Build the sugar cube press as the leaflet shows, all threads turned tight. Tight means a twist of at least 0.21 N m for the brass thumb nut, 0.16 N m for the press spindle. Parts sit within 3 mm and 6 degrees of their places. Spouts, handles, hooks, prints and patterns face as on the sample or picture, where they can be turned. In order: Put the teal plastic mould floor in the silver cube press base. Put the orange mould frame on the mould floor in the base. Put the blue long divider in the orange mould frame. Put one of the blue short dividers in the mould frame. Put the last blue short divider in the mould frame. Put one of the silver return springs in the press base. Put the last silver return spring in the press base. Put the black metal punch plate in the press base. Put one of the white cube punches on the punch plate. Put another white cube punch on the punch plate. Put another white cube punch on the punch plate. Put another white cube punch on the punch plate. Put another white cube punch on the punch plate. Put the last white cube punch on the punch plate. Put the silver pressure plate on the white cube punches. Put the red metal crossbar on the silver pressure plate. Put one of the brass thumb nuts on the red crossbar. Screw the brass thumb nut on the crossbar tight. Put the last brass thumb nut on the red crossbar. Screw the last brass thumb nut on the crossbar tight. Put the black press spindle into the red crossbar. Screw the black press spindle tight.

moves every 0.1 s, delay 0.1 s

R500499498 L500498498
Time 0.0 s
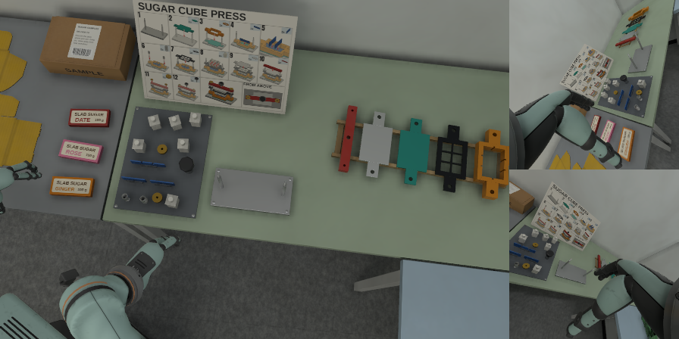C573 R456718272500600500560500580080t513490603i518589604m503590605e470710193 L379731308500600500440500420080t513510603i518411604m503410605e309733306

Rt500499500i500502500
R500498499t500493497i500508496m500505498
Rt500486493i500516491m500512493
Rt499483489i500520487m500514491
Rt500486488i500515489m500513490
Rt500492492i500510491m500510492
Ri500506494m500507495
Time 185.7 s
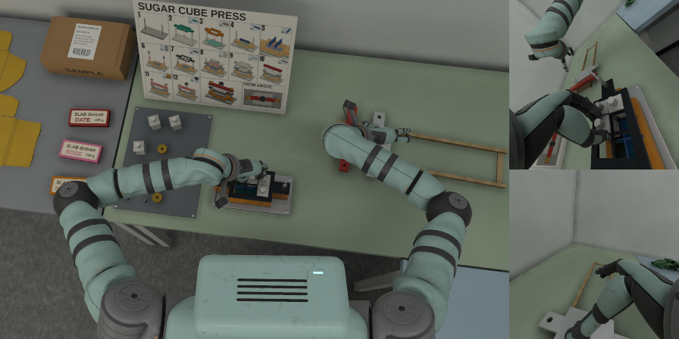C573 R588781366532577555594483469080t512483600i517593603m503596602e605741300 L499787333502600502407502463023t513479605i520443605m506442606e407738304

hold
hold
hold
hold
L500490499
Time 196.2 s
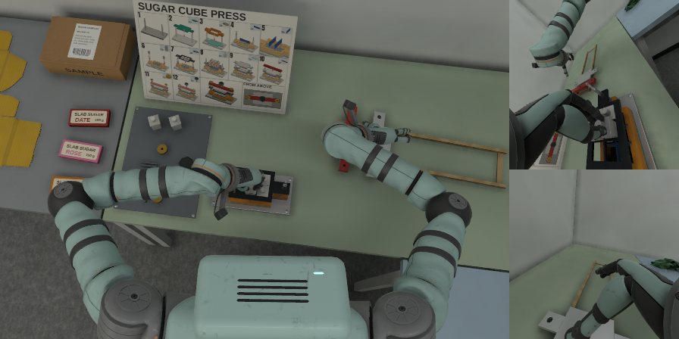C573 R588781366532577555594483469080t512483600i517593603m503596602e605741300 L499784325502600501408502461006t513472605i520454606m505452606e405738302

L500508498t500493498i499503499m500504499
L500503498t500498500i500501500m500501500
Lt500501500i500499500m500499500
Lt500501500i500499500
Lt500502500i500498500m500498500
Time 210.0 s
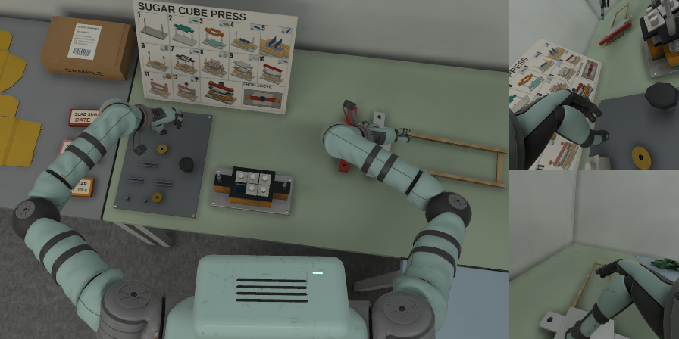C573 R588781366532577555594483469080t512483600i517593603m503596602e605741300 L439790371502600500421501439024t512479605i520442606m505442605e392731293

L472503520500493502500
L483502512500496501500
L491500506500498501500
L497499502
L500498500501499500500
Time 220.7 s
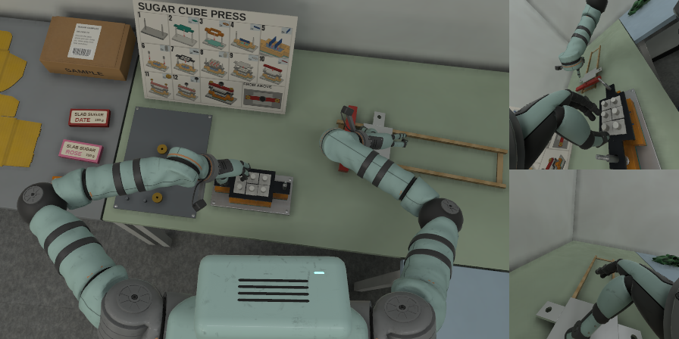C573 R588793366532577555594483469080t512483600i517593603m503596602e601750297 L484770329503600499409502459034t513484604i520437605m505437605e392722296

R500518498 L454500512500496501500i500499500
R499509498 L453504513501495501500
R500503499 L453504514501495501500
L453504514500495501500
L454505513500495502500
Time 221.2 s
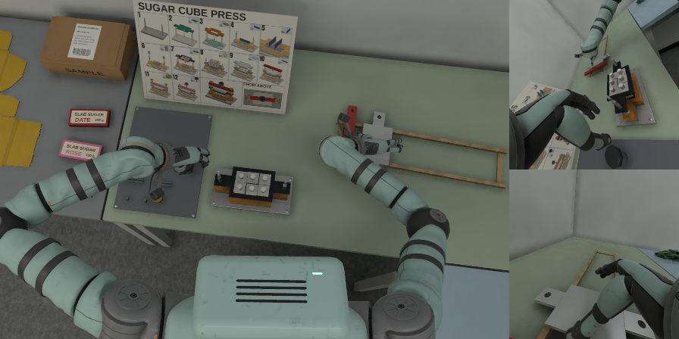C573 R588799366532577555594483469080t512483600i517593603m503596602e599755294 L458772336502600499413501451036t513485604i520436605m505436605e381714281

L457504512500496502500
L461503510500496501500
L471502508501497501500
L481501505501498501500
L491500502
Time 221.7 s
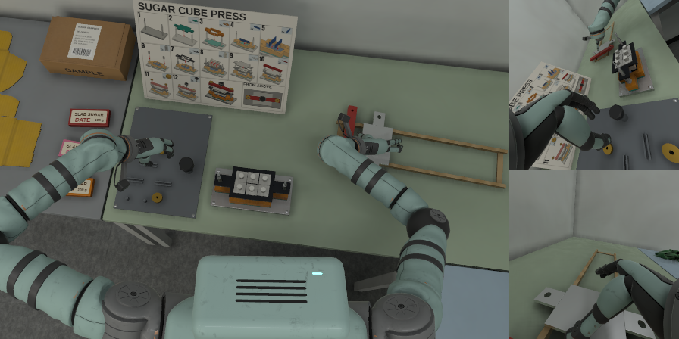C573 R588799366532577555594483469080t512483600i517593603m503596602e599755294 L439774342500600500416500445036t513485604i520436605m505436605e377711274

hold
hold
hold
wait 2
L502498498
hold
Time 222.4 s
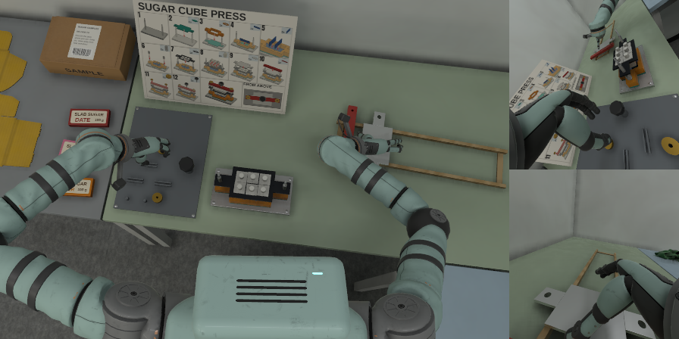C573 R588799366532577555594483469080t512483600i517593603m503596602e599755294 L439775342500600500416500445036t513485604i520436605m505436605e377711274

hold
hold
R500504499
R500509499
R501511499
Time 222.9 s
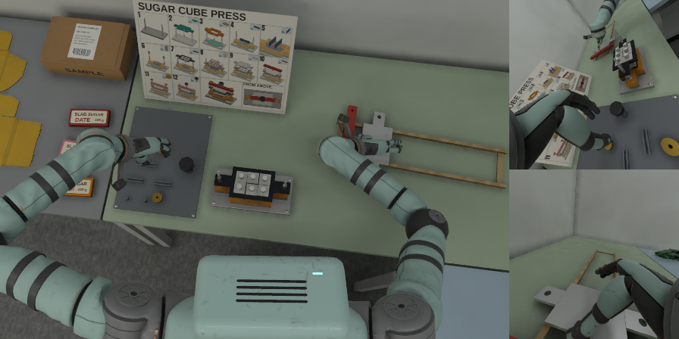C573 R588801366532577555594483469080t512483600i517593603m503596602e598757294 L439774342500600500416500445036t513485604i520436605m505436605e377711274

R500512498
R501511498
R501509499
R500505499
hold
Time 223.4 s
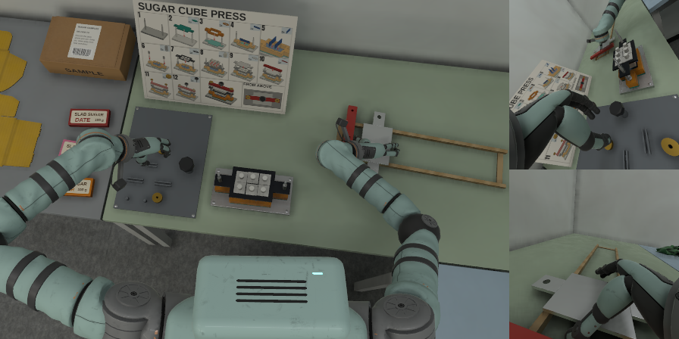C573 R588807366532577555594483469080t512483600i517593603m503596602e595760292 L439774342500600500416500445036t513485604i520436605m505436605e377711274

hold
Rt501503502i500495502m500498502
Rt500509504i500488503m500492504
Rt500512504i500486502m500488503
Rt500512503i501489501m500488502
Rt500498499i500503499m500489500
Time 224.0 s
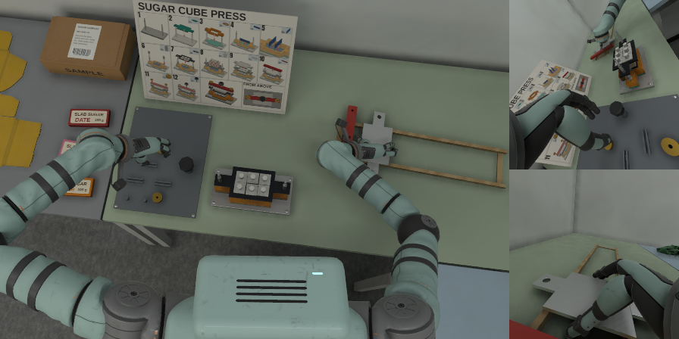C573 R588807366532577555594483469080t513491603i518582606m503586605e595760292 L439774342500600500416500445036t513485604i520436605m505436605e377711274

Rt500501500i500501500m500498500
Rt501515503i499492502m501494501
Rt501531503i499480502m501492501
Rt501534502i499479501m500489500
Rt501532502i499481499m500481499
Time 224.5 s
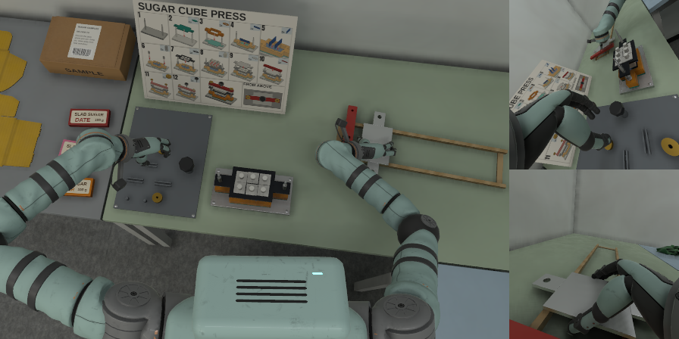C573 R588807366532577555594483469074t513495604i518577607m503586606e595760292 L439774342500600500416500445036t513485604i520436605m505436605e377711274

Rt501533502i499480498
hold
hold
R501499499
R501498499
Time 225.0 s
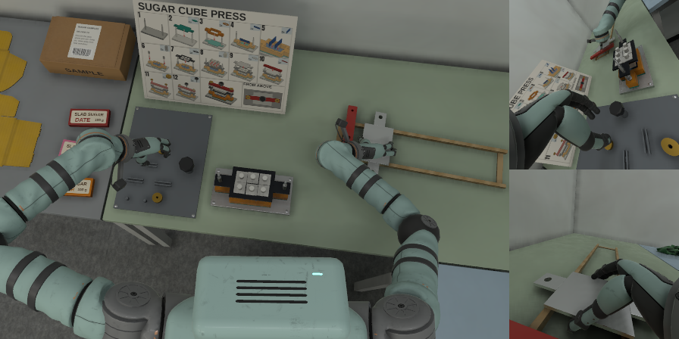C573 R588807366532577555594483470075t513494605i518578606m503586605e595760292 L439775342500600500416500445036t513485604i520436605m505436605e377711274

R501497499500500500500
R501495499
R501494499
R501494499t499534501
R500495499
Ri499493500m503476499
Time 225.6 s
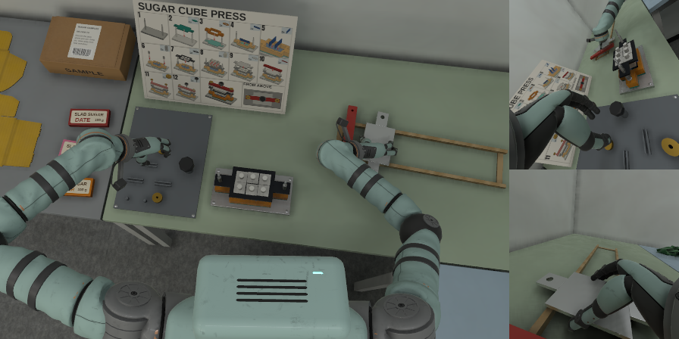C573 R588805366532577556594483470061t513501606i518563606m502587605e596759292 L439774342500600500416500445036t513485604i520436605m505436605e377711274

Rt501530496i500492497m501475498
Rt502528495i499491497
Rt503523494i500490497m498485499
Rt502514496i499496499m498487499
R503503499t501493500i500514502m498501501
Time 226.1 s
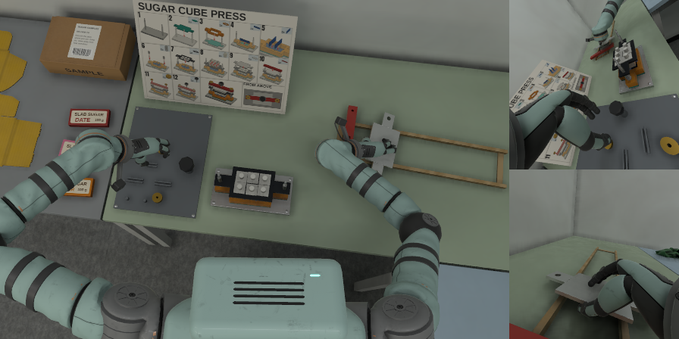C573 R587804366533576556593482470037t512518605i518558604m506577604e596759293 L439775341500600500416500445036t513485604i520436605m505436605e377711274

Rt501473497i500529499m499514499
Rt501469496i500534497m499517499
Rt501473494i500523495m498517497
Rt501487496m498508498
Rt500495498m499502499
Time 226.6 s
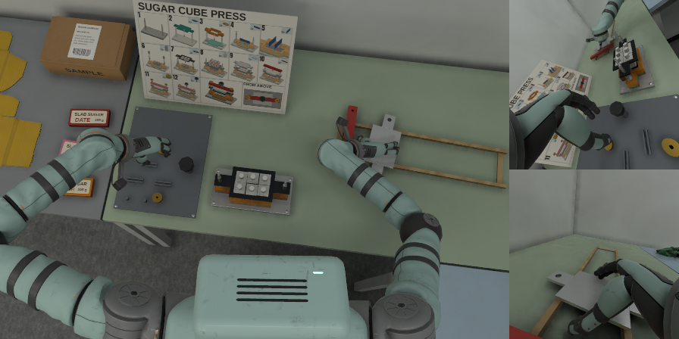C573 R588805366532577555594483470080t513486601i518592602m504595603e596759292 L439775342500600500416500445036t513485604i520436605m505436605e377711274

hold
Ri500501500
hold
R501495499
R500489499
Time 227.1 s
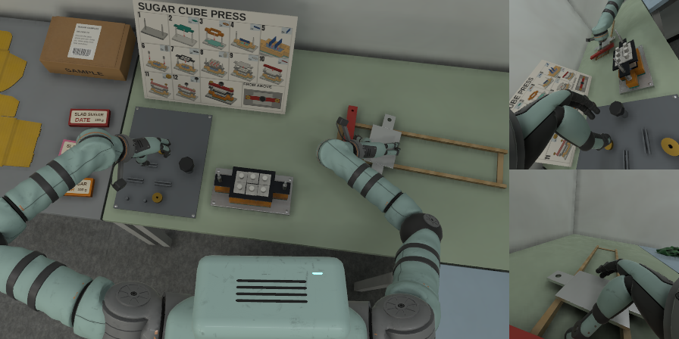C573 R588805366532577555594483470080t512483600i518595601m504595602e596759293 L439775342500600500416500445036t513485604i520436605m505436605e377711274

R500486499
R501487499e506491505
R501490499
R501493499
hold
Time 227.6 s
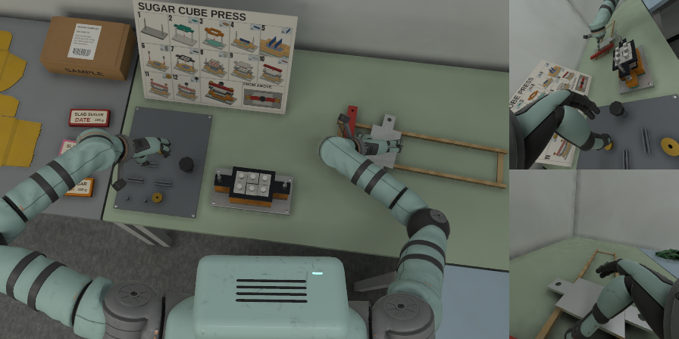C573 R588799366532577555594483470080t512483600i518595601m504595602e599755295 L439774342500600500416500445036t513485604i520436605m505436605e377711274

hold
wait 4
R500497499
R500492499
R502488498
R507493497500504500500
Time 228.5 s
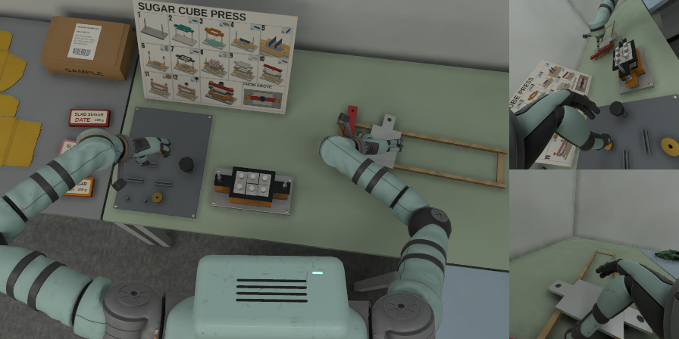C573 R588797366532577555594483470080t512483600i518595601m504595602e600753295 L439774342500600500416500445036t513485604i520436605m505436605e377711274

R512502496500508500500
R511506496500507500500
R508505496500505500500
R504502497500503500500
hold
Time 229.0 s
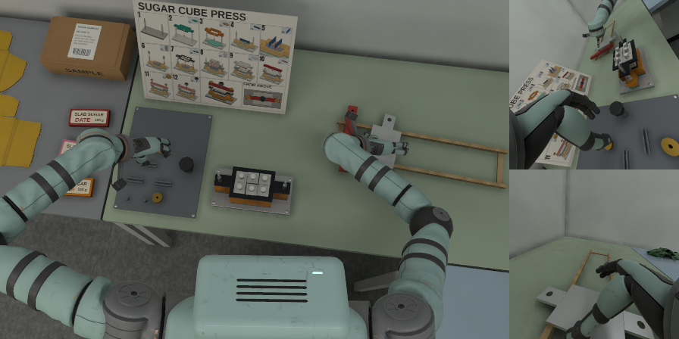C573 R593799364537577552590483460080t512483600i518595601m504595602e600754295 L439775342500600500416500445036t513485604i520436605m505436605e377711274

R501499499
hold
hold
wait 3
R500503499
R500509499
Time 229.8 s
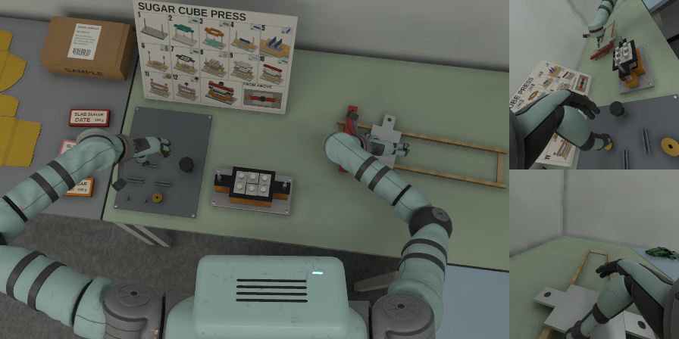C573 R593800364537577552590483460080t512483600i518595601m504595602e599754295 L439774342500600500416500445036t513485604i520436605m505436605e377711274

R500512499
R501512498
R501511498
R501510499
R500505499
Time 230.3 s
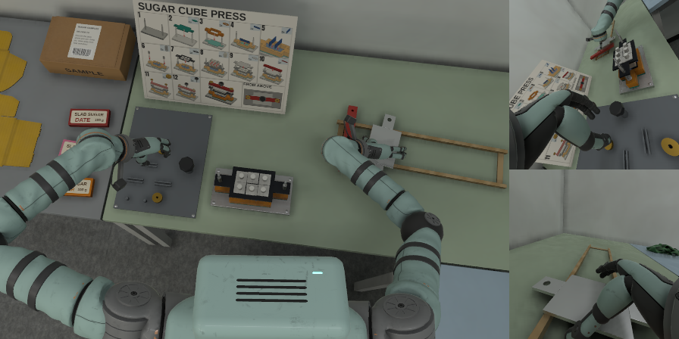C573 R593807364537577551590483460080t512483600i518595601m504595602e596759293 L439774342500600500416500445036t513485604i520436605m505436605e377711274

hold
hold
Rt500502501i500496502m500498501
Rt500508504i500491504m500492503
Rt500512505i500487504m500488503
Rt500511503i500489502m500489502
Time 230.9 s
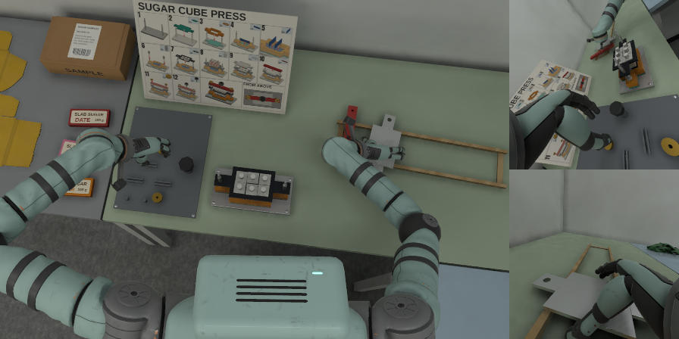C573 R593807364537577552590483460080t512487602i518589604m504590604e595760293 L439774342500600500416500445036t513485604i520436605m505436605e377711274

Rt500499500i500491501m500490501
Ri500490500m500499500
Rt500504501i500497500m500499500
Rt501521504i499493501m500496501
Rt501534503i499487501m500489501
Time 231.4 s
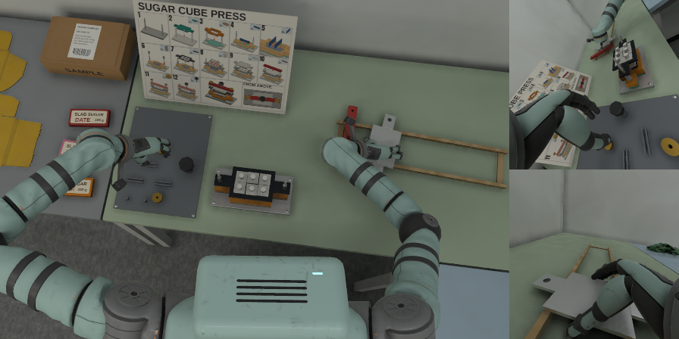C573 R593807364537577552590483460077t513492604i518578605m504586605e595759293 L439774342500600500416500445036t513485604i520436605m505436605e377711274

Rt501534501i499482500m500486500
Rt500533501i499476498m500481499
Rt500533501
hold
hold
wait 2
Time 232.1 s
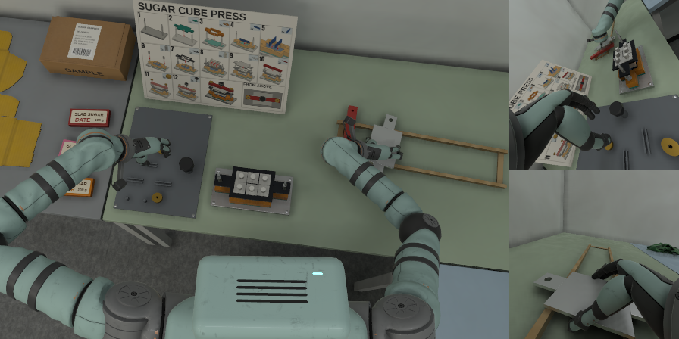C573 R593807364537577552590483460075t513494605i518578605m503586605e595759293 L439775342500600500416500445036t513485604i520436605m505436605e377711274

R501498499
R501497499
R500496499
R500494499
R500493499
hold
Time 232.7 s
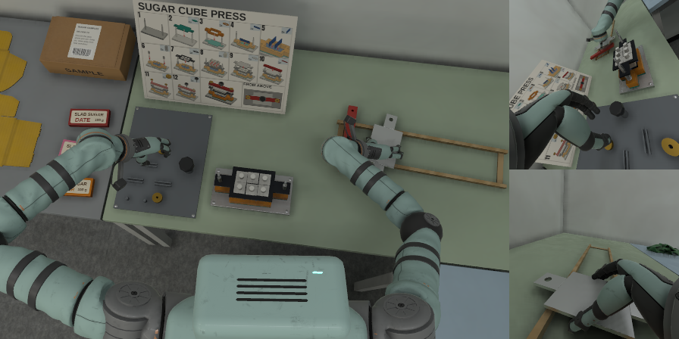C573 R593806364537577552590483460075t513494604i518578605m503586605e596759293 L439774342500600500416500445036t513485604i520436605m505436605e377711274

hold
R501497499
hold
hold
R500497498
R500495498
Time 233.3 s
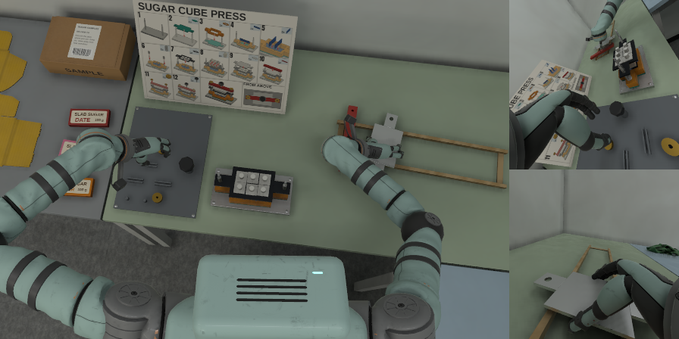C573 R593805364537577552590483460075t512494604i518578605m503586605e597758293 L439774342500600500416500445036t513485604i520436605m505436605e377711274

R501493499
R501490499
R500485499t499535501i500477499m501483500
R497479498
R489474495500494500500e512481507
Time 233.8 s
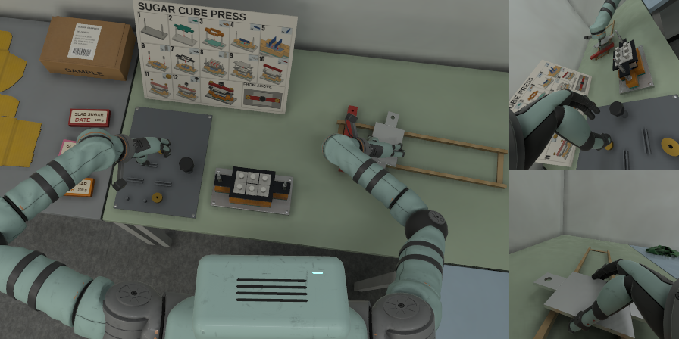C573 R593800364537577552590483460075t512494604i518578605m503586605e600754295 L439774342500600500416500445036t513485604i520436605m505436605e377711274

R480472491500488500500e515480505
R474472488500484500500e515481503
R471473487500481500500t503534502e512483503
R470474487500481500500e510484503
R470474487499481500500e507486503
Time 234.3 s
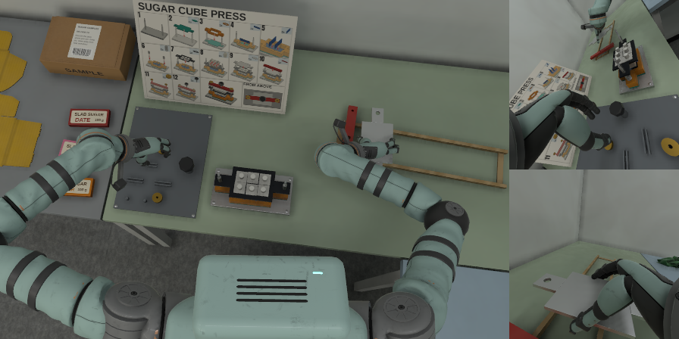C573 R579786359522577560597483485075t511494604i518578605m504586605e607744297 L439774342500600500416500445036t513485604i520436605m505436605e377711274

R470473488499481500500e505487504
R470474487500481500500e503488504
R468475487500481501500e501491503
R467476487500481501500e499494503
R467479486500480500500e497498503
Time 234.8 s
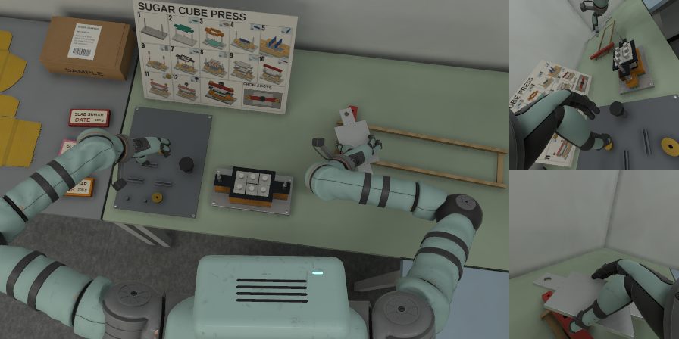C573 R562773353499577564596484521076t512494604i518578605m504586605e609737299 L439774342500600500416500445036t513485604i520436605m505436605e377710274

R466482486500480500500e495501504
R465484487500481500500
R464487486500481500500t503534502i498477499
R463491486500481500500
R463494486500481501500
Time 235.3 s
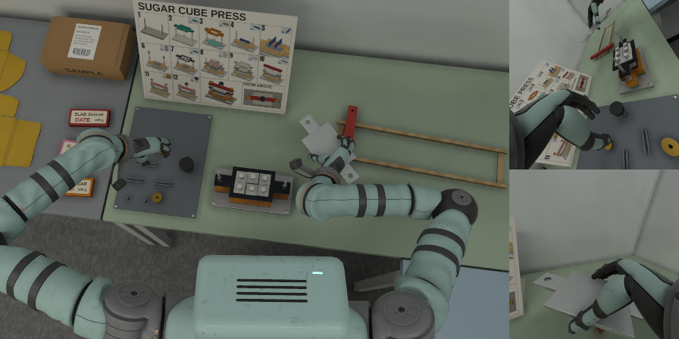C573 R541765345477577559582483554076t512494605i518578605m503586605e605739302 L439775342500600500416500445036t513485604i520436605m505436605e377711274

R463496485500481501500
R463499485501481500500
R463502486500480500500
R463504486500480501500
R464506486500481501500
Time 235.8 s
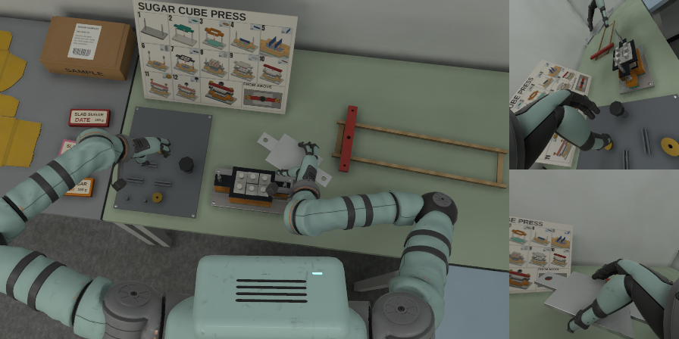C573 R520765337457578546557483580075t513494605i517579605m503586605e598748300 L439775342500600500416500445036t513485604i520436605m505436605e377711274

R465507486500481501500e489514496
R466507487500482501500t500534502i500476499e489511497
R469506488500483500500
R478507491500488500500
R489508495500494501500
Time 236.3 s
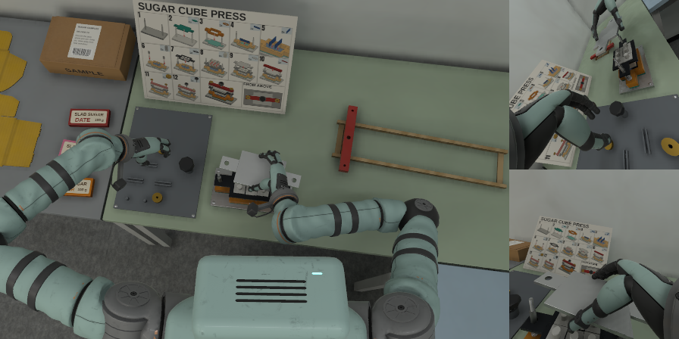C573 R501770330444577530528483595076t513494605i518578605m503586605e591754299 L439775342500600500416500445036t513485604i520436605m505436605e377711274

R496505497500497501500
R499501498t499534502
hold
hold
hold
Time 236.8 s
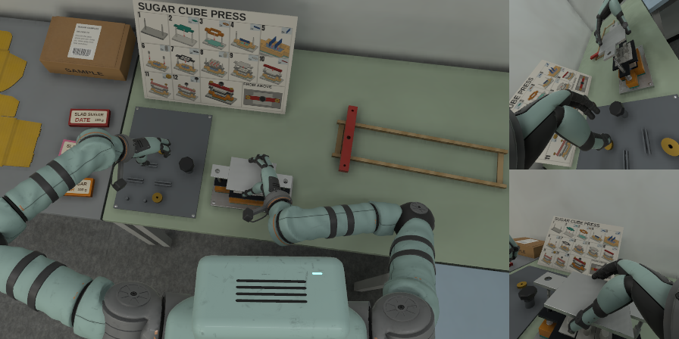C573 R498772329443577528524484596076t512494604i518579605m503586605e591756298 L439774342500600500416500445036t513485604i520436605m505436605e377711274

hold
hold
R501502499499499499500
R502507499498498497500
R502513499t502534502
R501517499
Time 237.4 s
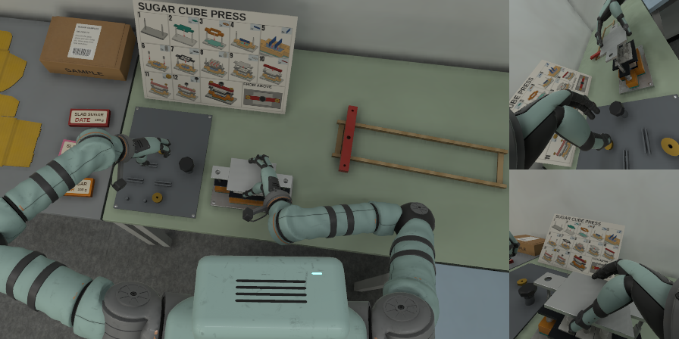C573 R498775329444579525522485596076t511494604i518579605m503586605e592757297 L439775342500600500416500445036t513485604i520436605m505436605e377711274

R501515499
R501512499
R501509499
R501507499
hold
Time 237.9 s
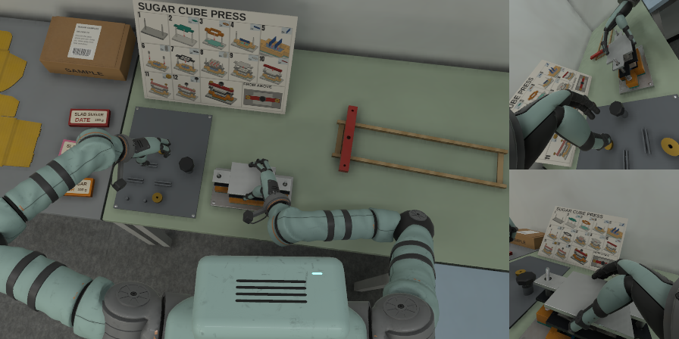C573 R498783330444579525522485596076t512494604i518579605m503586605e592760294 L439775342500600500416500445036t513485604i520436605m505436605e377711274

R501499499
hold
hold
R501502499
R501505499t501525503i499482500m500486500
R501503499t500508502i500494501m500495501
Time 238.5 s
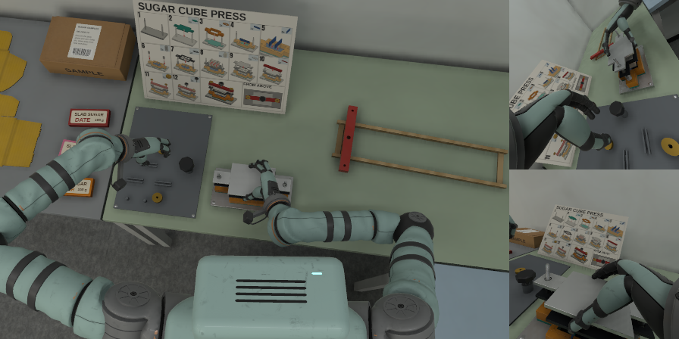C573 R498785330444579525522485596076t512494604i518579605m503586605e592761293 L439775342500600500416500445036t513485604i520436605m505436605e377711274

Rt500499500i500501500m500501500
Rt500499500i500502500m500501500
Rt500499500i500502500m500501500
Rt500499500i500503500m500502500
Rt500496498i500508499m500505498
Rt499490494i499516494m500509495
Rt500489493i499516493m500506496
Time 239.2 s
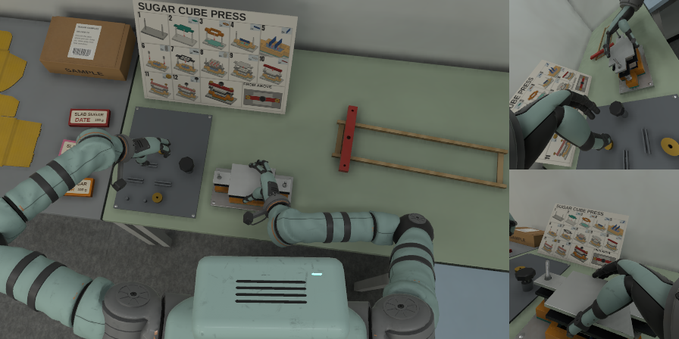C573 R498786330444579525522485596080t512488602i518587605m503592604e592761293 L439775342500600500416500445036t513485604i520436605m505436605e377711274

Ri500507496m500502499
Rt501500500
Rt501504502
hold
hold
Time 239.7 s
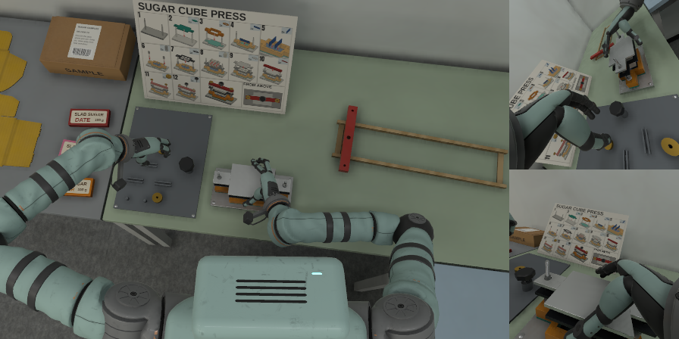C573 R498786330444579525522485596080t513483599i518594602m503596602e592761293 L439775342500600500416500445036t513485604i520436605m505436605e377711274

hold
hold
R501490499
R501482499
R501479499
R501480499
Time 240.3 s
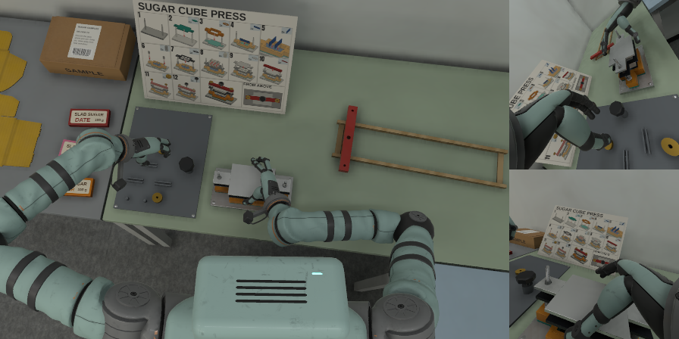C573 R498781330444579525522485596080t513484600i518594602m503596602e592759295 L439775342500600500416500445036t513485604i520436605m505436605e377711274

R501488499
hold
R501498499
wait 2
Ri500502498
Rt500502502i501499501m501498501
Rt500504502i502497501m502496502
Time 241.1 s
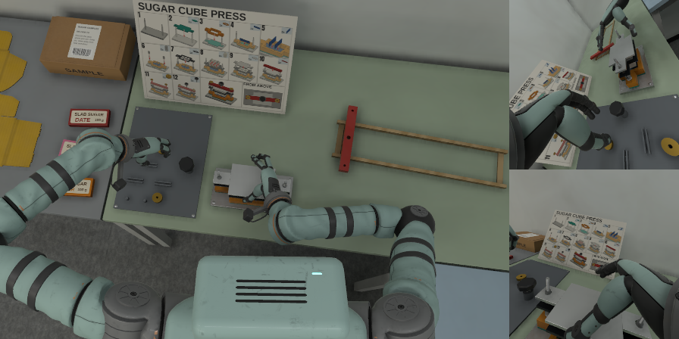C573 R499777330444579525522485596080t513484600i518593602m503596602e592757296 L439775342500600500416500445036t513485604i520436605m505436605e377711274

Rt500506503i502496502m502495503
Rm501496502
hold
hold
hold
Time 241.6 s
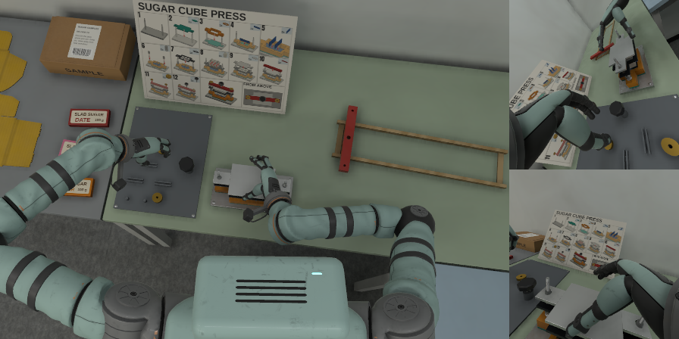C573 R499777330444579525522485596080t513489603i520589604m505590605e592757296 L439775342500600500416500445036t513485604i520436605m505436605e377711274

R500490499
R502480499t500502501i500495501m500496500
R508475503499503499500t500508501i500490501m500491500
R516477507497506499500t500512501i500487500m500487500
R522489510495511498500t500511501i500489500m500487501
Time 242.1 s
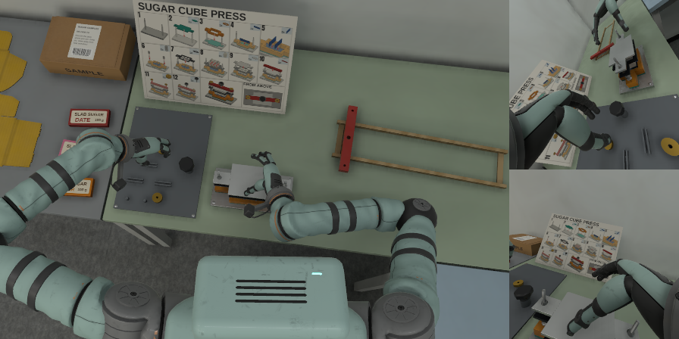C573 R502768331446580526526487596072t513495604i520579605m505582605e593751301 L439775342500600500416500445036t513485604i520436605m505436605e377711274

R525503512493515497500t500509500i500489500m500488500
R526509513493517497500t500505499i500488500m500488500
R526510513493517497500t500503498i500495500m500493500
R526511514493517497500t500508499i500495500m500495500
R526511513493517497500t500502500i500499500m500499500e501503498
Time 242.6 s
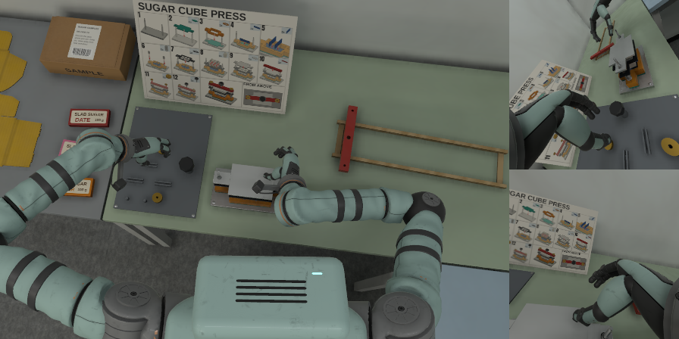C573 R516773339459586529554497584046t513507604i520566605m505566605e595747302 L439775342500600500416500445036t513485604i520436605m505436605e377711274

R526511513492517497500t500507500i500494499m500495499e500504497
R526511513492517497500t500502500i500499500m500498500e499503498
R526511513493517497500t500505500e498503498
R526511513493517497500t500507500i500498500m500497500e499500501
R526511513492517497500t501517497i499492499m500492498
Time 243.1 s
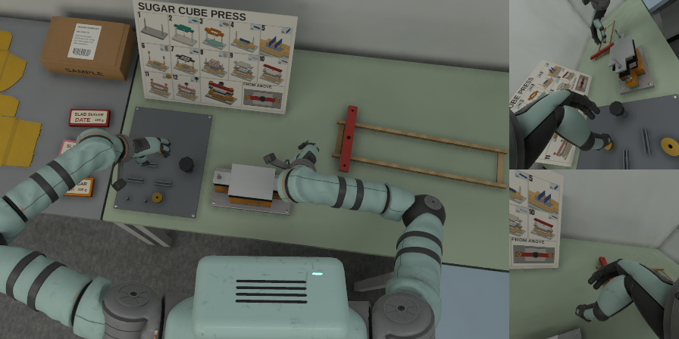C573 R531780347473592527578504562036t513514605i520563605m505563605e595749301 L439775342500600500416500445036t513485604i520436605m505436605e377711274

R526511514493517497500t500502500i500499500m500499500
R526510514493517497500t499496500i500504500m500503500
R526510514493517497500m500505501
R526510513493517497500
R526511513493517497500
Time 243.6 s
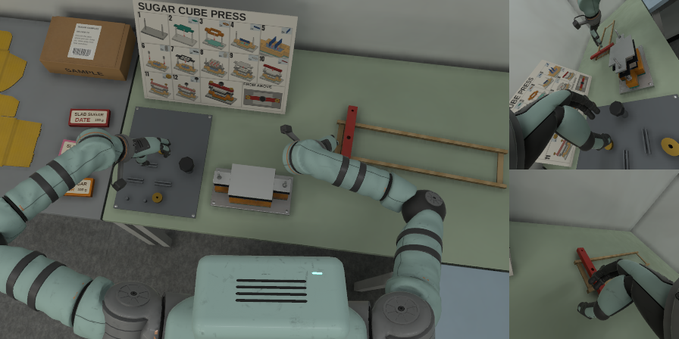C573 R545787355486597520594507533035t513515604i520563605m505563605e594746303 L439774342500600500416500445036t513485604i520436605m505436605e377711274

R526511514492517497500
R526510514493516497500
R526511514493516497500e488503503
R526511514493516497500
R525510513493516498500
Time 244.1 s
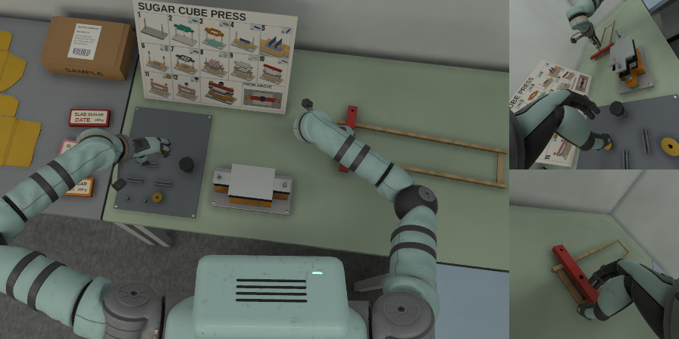C573 R559795364496600507600504500036t512515604i520564605m505563605e588746306 L439775342500600500416500445036t513485604i520436605m505436605e377711274

R523508512494515498500e480502505
R517507508496511498500
R511504504498506498500
R507501502499503499500
hold
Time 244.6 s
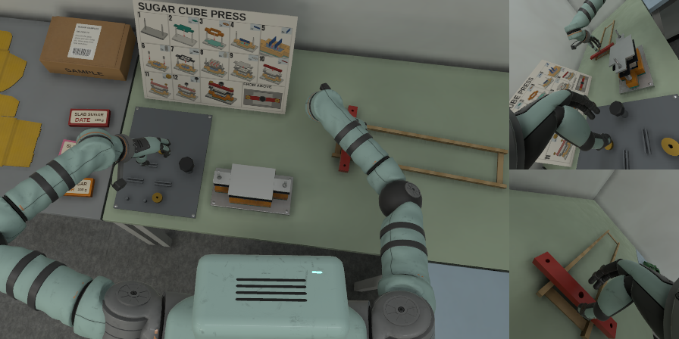C573 R568798368500600500598500482036t512515604i520564605m505564605e581746308 L439775342500600500416500445036t513485604i520436605m505436605e377711274

hold
R501499499
hold
hold
hold
R501505499
